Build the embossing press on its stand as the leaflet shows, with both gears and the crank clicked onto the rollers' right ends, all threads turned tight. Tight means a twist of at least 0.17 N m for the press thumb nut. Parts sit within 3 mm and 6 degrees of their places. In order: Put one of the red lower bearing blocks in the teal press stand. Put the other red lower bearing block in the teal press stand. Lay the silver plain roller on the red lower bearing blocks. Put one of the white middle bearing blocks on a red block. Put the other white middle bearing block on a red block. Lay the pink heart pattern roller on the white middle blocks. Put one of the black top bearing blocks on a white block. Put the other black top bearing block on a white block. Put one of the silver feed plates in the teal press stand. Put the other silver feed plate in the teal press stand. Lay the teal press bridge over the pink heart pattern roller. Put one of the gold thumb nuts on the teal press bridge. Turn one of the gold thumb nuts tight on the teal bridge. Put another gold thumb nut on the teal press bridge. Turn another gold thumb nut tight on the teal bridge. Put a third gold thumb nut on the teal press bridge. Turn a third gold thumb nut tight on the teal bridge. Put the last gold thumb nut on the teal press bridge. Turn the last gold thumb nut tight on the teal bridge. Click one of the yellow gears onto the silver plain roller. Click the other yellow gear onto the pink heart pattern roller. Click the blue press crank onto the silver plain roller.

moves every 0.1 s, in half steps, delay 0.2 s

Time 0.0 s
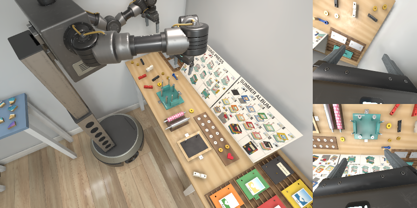C557 R537687434500600500435500576110e533594379 L489686540500600500435500576110e424655506

hold
B500500498
B500500494
B500500487
B500500480
R501500496 B500500473
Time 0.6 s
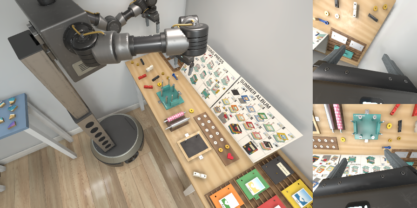C557 R538687432500600500437500577110e533594377 L491686539500600500437500577110e425655505

B500500468
L501498496 B500500461
B500500456
L500500498 B500500451
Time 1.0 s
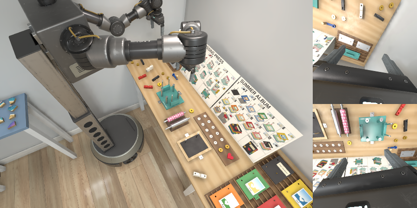C557 R539687415500600500445500584110e529594363 L504686526500600500445500584110e434655501

R498500498 B500500445
B500500440
L500498498 B500500434
B500500430
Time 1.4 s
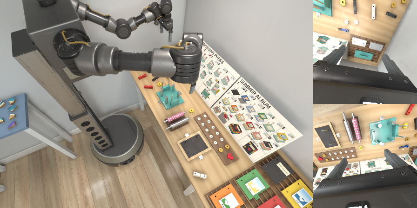C557 R537688390500600500460500591110e519594341 L521686505500600500460500591110e447655492

B500500427
B500500423
R498498498 B500500421
B500500417
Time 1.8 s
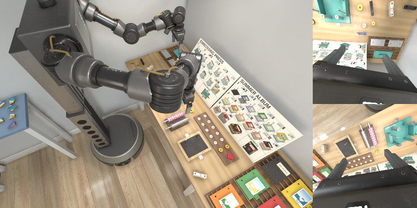C557 R530688361500600500477500597110e501594314 L535686478500600500477500597110e462655477

L500498498 B500500415
B500500412
B500500413
L498500501 B500500411
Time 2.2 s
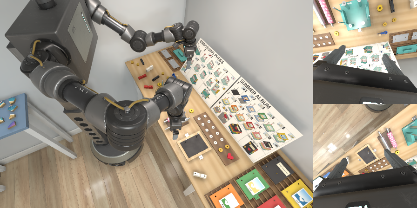C557 R510688323500600500505500600110e473594288 L547686433500600500505500600110e475655456

B500500409
B500500411
B500500412
B500500413
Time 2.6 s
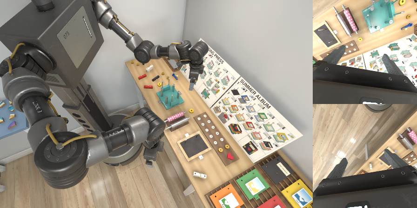C557 R486687297500600500527500596110e438594269 L547686396500600500527500596110e483655431

B500500413
B500500416
B500500420
B500500422
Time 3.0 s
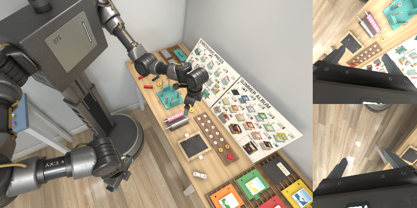C557 R454688275500600500550500587110e401594260 L538686356500600500550500587110e484655406

B500500424
B500500429
B500500433
B500500439
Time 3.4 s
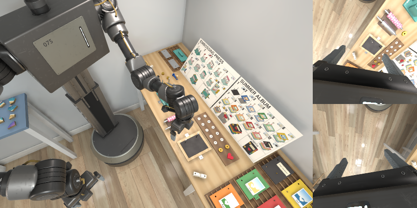C557 R422687263500600500568500573110e366594260 L521686323500600500568500573110e480655384

B500500442
R502500501 L501500503 B500500448
B500500454
L501500502 B500500460
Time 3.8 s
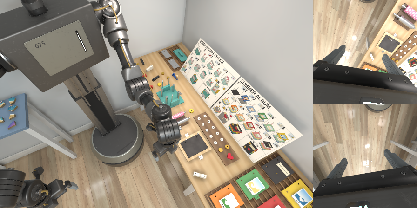C557 R396687259500600500579500561110e341594265 L504686302500600500579500561110e474655368

B500500465
R504498503 L504500503 B500500471
B500500478
B500500484
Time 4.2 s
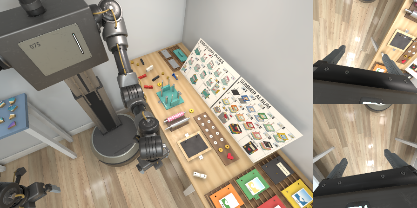C557 R380688258500600500585500552110e326594271 L492686290500600500585500552110e469655359

R504500500 L502500502 B500500491
hold
R502500500
L502500500
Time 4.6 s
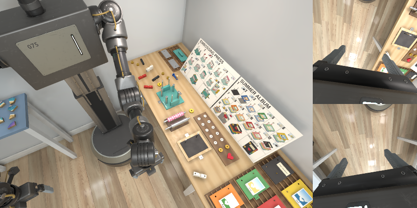C557 R375688259500600500587500550110e322594272 L488686287500600500587500550110e467655357

hold
hold
hold
B501500500
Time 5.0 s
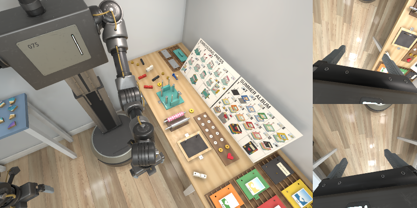C557 R376687259500600500587500550110e322594272 L488686287500600500587500550110e467655357

B507500500
B516500500
B525500500
B534500500
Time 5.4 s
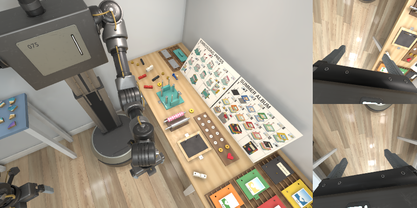C557 R377687257500600499587500550110e323594270 L489685285500600500587500550110e468655354

B543500500
B550500500
B556500500
B562500500
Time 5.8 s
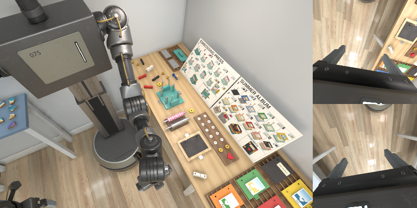C557 R385687242500600500587500550110e332594255 L498686270500600500587500550110e477655340

B565500501
B567500501
B569500500
B569500500
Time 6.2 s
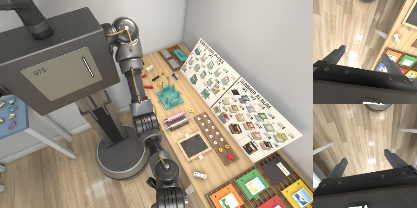C557 R399687219500600500587500550110e345594232 L512686247500600500587500550110e490655317

B567500500
B564500501
B558500500
B553500500
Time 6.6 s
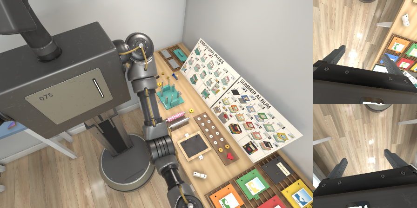C557 R413688194500600500587500550110e359594208 L526686222500600500587500550110e504655293

B547500500
B540500500
B531500500
B522500500
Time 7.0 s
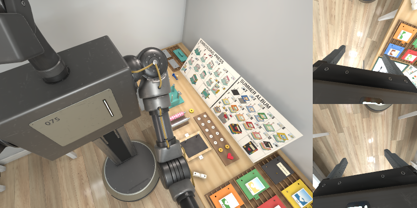C557 R423688176500600500587500550110e369594191 L536686205500600500587500550110e514655275

B512500501
hold
B500500505
B499500512
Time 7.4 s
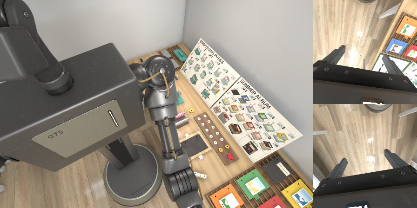C557 R426688171500600500587500550110e373594185 L539686200500600500587500550110e517655270

B500500520
B500500527
R506502499 L506504499 B500500533
R504500501 B500500540
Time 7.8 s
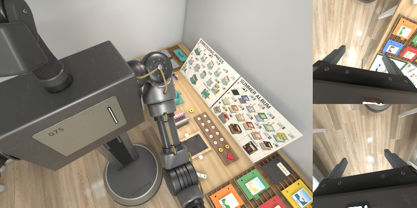C557 R433687171500600500584500554110e380594182 L545686206500600500584500554110e520655274

R502498502 L501498504 B500500546
B500500552
R501498502 B500500557
L501500502 B500500563
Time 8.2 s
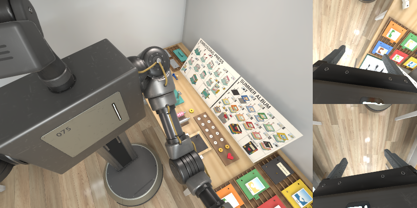C557 R457687173500600500575500566110e399594177 L562686224500600500575500566110e526655286

R504500501 B500500568
B500500572
L501500503 B500500577
B500500580
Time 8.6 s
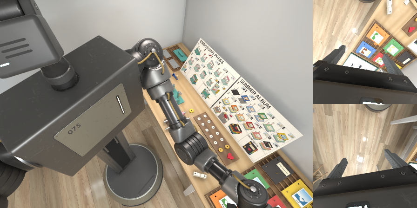C557 R483688179500600500563500578110e428594173 L578686247500600500563500578110e532655305

B500500582
B500500584
R500500500 B500500586
B500500589
